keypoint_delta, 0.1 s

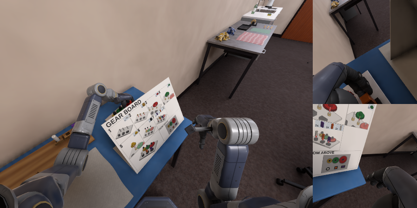R 183 467 272, 0 100 0, 0 0 100, 96, tips 15 -12 123, 21 106 124, 4 106 125, -13 107 122, -28 104 102. L -161 556 497, 16 98 -7, -64 5 -77, 12, tips 16 -33 125, 24 -61 125, 6 -59 125, -10 -43 56, -22 -41 50. Base. Head 0 46. Camera 1477, 0 72 70, 100 0 0

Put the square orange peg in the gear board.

R500500500 L500503501507499507492500489t499490497i499506498m500505498r500501500l500500500 B500500500
